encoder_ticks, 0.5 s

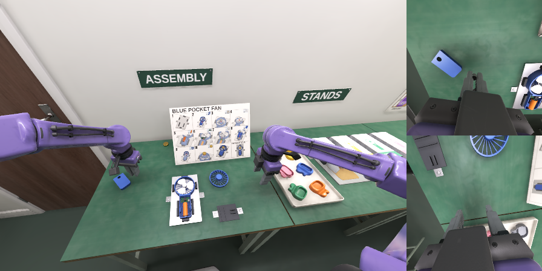R joints 125 74 56 122 -49 -103 -11, 420 -301 102, 0 0 -100, 100 -3 0, 53. L joints 141 12 12 96 -8 -57 17, 535 235 79, 0 0 -100, -26 -97 -1, 10. Torso joints 670. Base. Camera 134 -13 596, 76 -12 -64, -15 -99 0
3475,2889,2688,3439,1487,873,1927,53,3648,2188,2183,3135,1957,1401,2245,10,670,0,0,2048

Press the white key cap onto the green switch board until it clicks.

3475,2890,2688,3440,1486,874,1927,53,3733,2038,2300,3289,2008,1493,2383,0,670,0,0,2048
